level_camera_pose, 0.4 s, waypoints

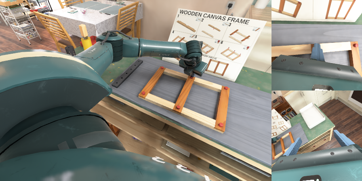R 487 50 -128, 57 64 51, 63 6 -78, 110. L 293 422 530, 39 83 39, 70 0 -71, 0. Base. Head 51 46. Camera 1337, 0 72 70, 100 0 0
R622512218557564551563506422110 L573605383539583539570500429000 B500500500 E500500

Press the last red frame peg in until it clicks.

R622513219557565551563506422110 L573607383539584538570500429000
